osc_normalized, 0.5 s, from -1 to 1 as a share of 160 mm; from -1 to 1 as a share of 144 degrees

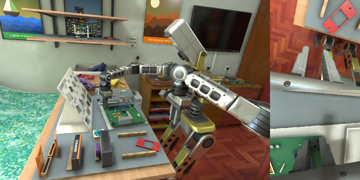R 557 -152 51, 0 1 -100, 30 -95 0, 18. L 288 299 207, 0 0 -100, 6 -100 0, 26. Base. Camera 614 821 558, -24 -90 -36, -97 23 8

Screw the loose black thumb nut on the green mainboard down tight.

[0.000, 0.003, 0.002, 0.000, 0.000, -0.352, 0.99, 0.000, 0.000, 0.000, 0.000, 0.000, 0.000, 0.54, 0.000, 0.000, 0.000]
